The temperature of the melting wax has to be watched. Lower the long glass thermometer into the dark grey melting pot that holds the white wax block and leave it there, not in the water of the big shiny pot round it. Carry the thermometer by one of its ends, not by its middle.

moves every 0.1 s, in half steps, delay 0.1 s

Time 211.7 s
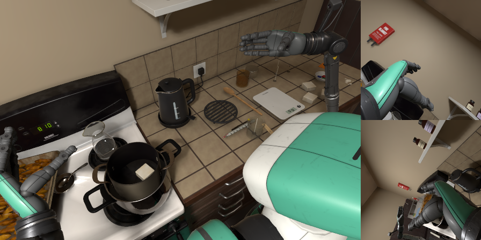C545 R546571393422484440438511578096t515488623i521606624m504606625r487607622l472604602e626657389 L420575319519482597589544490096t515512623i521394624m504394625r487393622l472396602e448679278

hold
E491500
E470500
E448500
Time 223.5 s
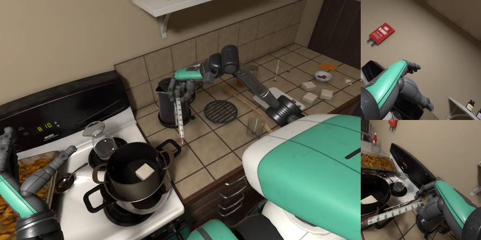C545 R481615394464593498416468544006t509531623i525561626m506545562r490543556l478542551e578640395 L420575319519482597590543490096t515512623i521394624m504394625r487393622l472396602e448679278

R408496442513490502500t516535484i501464480e469432491
R415494443510490503500t515537483i505466482e469426486
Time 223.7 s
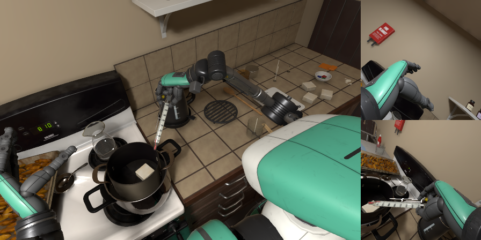C545 R471615388464593502414466538010t513528624i517561625m506545562r490543556l478542551e573635393 L420575319519482597590543490096t515512623i521394624m504394625r487393622l472396602e448679278

R428496452505492503500t509538482i506467483e471440483
R439496462505494503500t502538483
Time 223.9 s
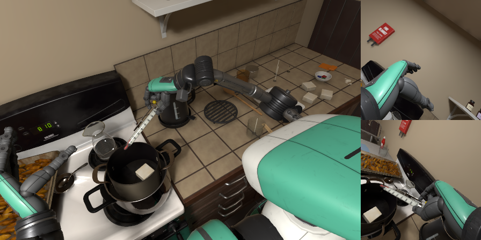C545 R462614382464593504413465534010t524528624i515561625m506545562r490543556l478542551e569627392 L420575319519482597590543490096t515512623i521394624m504394625r487393622l472396602e448679278

R454496472t497536484
R465500480502498501500
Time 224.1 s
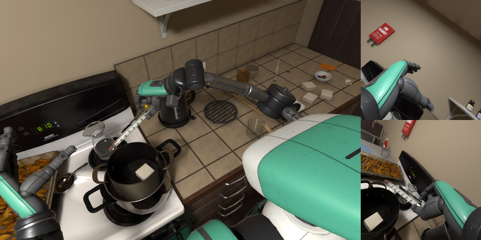C545 R456614378463593505412464532009t526529624i515561625m506545562r490543556l478542551e566623390 L420575319519482597589544490096t515512623i521394624m504394625r487393622l472396602e448679278

R483498489t494533486i506469485
Rt493525491i505476490
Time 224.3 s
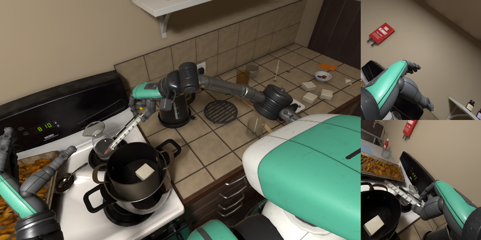C545 R452614377463593505412464531009t526529624i515562625m506545562r490543556l478542551e563622388 L420575319519482597590543490096t515512623i521394624m504394625r487393622l472396602e448679278

R502498501t492517495i503483494m500501499r499501499l500500499
Rt493517495i503483494
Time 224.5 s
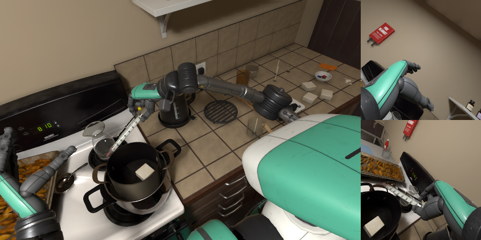C545 R452614376463593505412463531010t522529624i515562625m506545562r490543556l478542551e562621387 L420575319519482597590543490096t515512623i521394624m504394625r487393622l472396602e448679278

R500502500t496517495m500500501l501500500
R502516496501496498500t500518494m500499501r500500501
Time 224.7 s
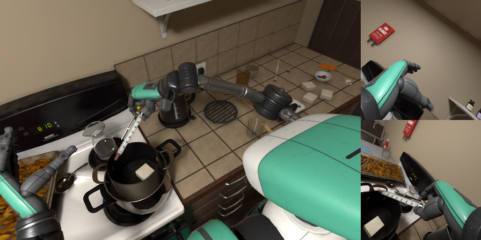C545 R452614377463593505412463531011t516528624i515562625m506546561r490544555l477542550e562621387 L421575319519482597589544490096t515512623i521394624m504394625r487393622l472396602e448679278

R501532494504492497500
R497548492505486494500e510506507
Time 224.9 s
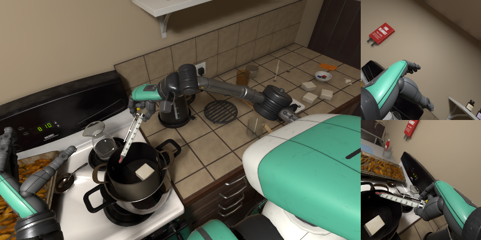C545 R452616376464593505412464529011t515527624i515562625m506545562r490544555l478542550e562622388 L420575319519482597590543490096t515512623i521394624m504394625r487393622l472396602e448679278

R493558492505480489500e506502505
R490558493507478486500t503521494i503482494
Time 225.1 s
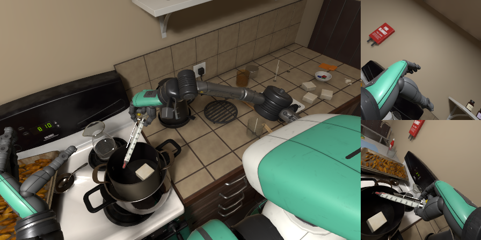C545 R452622375466594505409466524011t516527624i515562625m506545562r490544556l478542551e563623388 L420575319519482597589544490096t515512623i521394624m504394625r487393622l472396602e448679278

R485558490509476487500t503519494i503483494
R482554486508476488500t502519495
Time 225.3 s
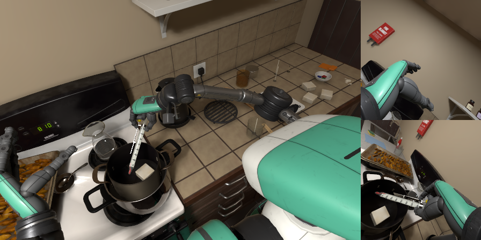C545 R451628374470595505406470515011t516528624i515562625m506545562r490544556l478542551e563624389 L421575319519482597590543490096t515512623i521394624m504394625r487393622l472396602e448679278

R480556486505480489500
R481552484505484491500
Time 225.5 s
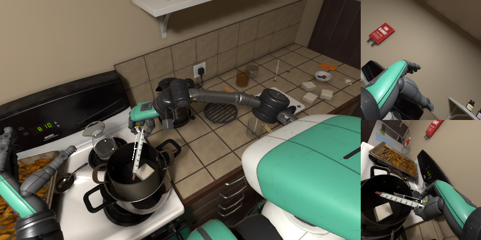C545 R449634373474596505404474506011t516527624i516562625m506545562r490544556l478542551e562626388 L420575319519482597590543490096t515512623i521394624m504394625r487393622l472396602e448679278

R484550483504486493500
R489544486505490496500
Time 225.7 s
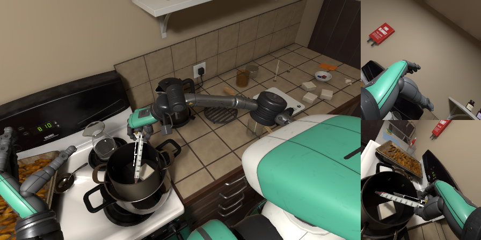C545 R447640371477597505403477500011t516528625i516562625m506545562r490544556l478542551e560627387 L420575319519482597590543490096t515512623i521394624m504394625r487393622l472396602e448679278

R494538486
R497532487
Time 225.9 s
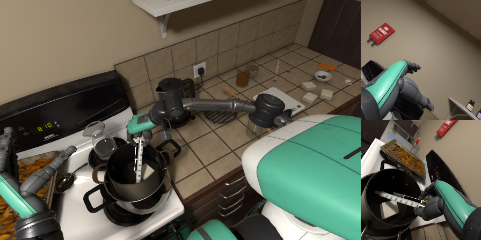C545 R446644370478597506402478497011t516528625i516562625m506545562r490544556l478542551e558629386 L420575319519482597590543490096t515512623i521394624m504394625r487393622l472396602e448679278

R498526490e502504501
R497520492e502494501
